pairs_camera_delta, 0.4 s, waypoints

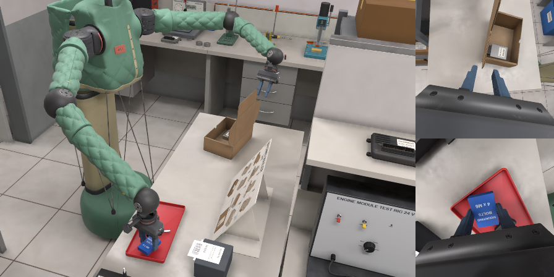R -216 387 1475, -4 84 55, -82 -34 46, 49. L 288 -235 2114, -32 95 3, -86 -31 40, 34. Base. Camera 1180, 4 -84 -55

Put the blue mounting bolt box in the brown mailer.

R: position x=+0 y=-17 z=-11 rotation rx=+0.0 ry=+0.0 rz=+0.0 grip=-5 | L: position x=+0 y=-1 z=+1 | base forward=+0 left=+0 turn_left=+0.0
